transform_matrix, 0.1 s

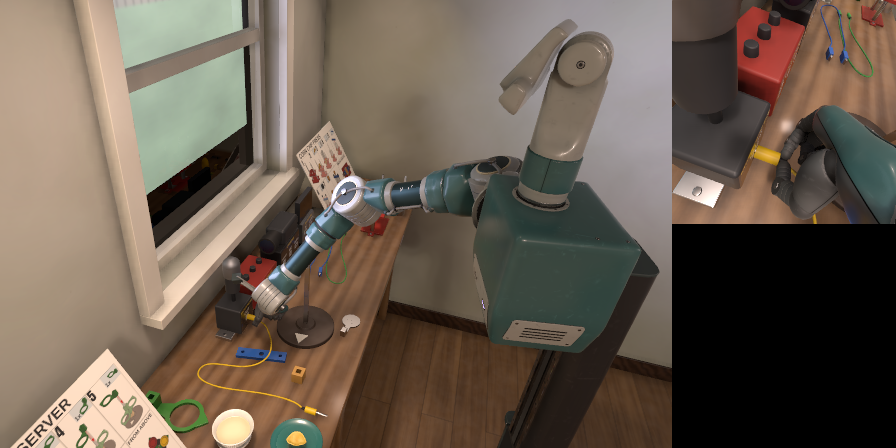R 574 -346 40, 36 2 -93, -24 -96 -11, 0, tips 17 36 106, 19 53 107, 7 45 64, -10 41 58, -22 41 53. Base. Camera 312 648 1006, 5 -85 -52, -99 -9 6
matrix: 0.900 -0.240 0.363 0.574 -0.264 -0.964 0.017 -0.346 0.346 -0.111 -0.932 0.040; gripper: 0.000; thumb: 0.017 0.036 0.106; index: 0.019 0.053 0.107; middle: 0.007 0.045 0.064; ring: -0.010 0.041 0.058; little: -0.022 0.041 0.053
base: 0.000 0.000 0.000

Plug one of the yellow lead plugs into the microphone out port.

matrix: 0.900 -0.239 0.365 0.587 -0.263 -0.965 0.017 -0.348 0.348 -0.112 -0.931 0.042; thumb: 0.018 0.040 0.104; index: 0.020 0.049 0.106; ring: -0.010 0.042 0.058; little: -0.021 0.041 0.053
